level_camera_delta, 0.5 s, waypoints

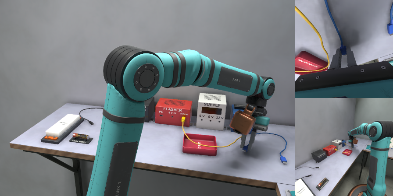R 373 510 840, -18 95 -25, 83 1 -56, 16. Camera 543, 0 36 93, 100 0 0

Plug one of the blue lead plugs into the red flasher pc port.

R480390490499419499484
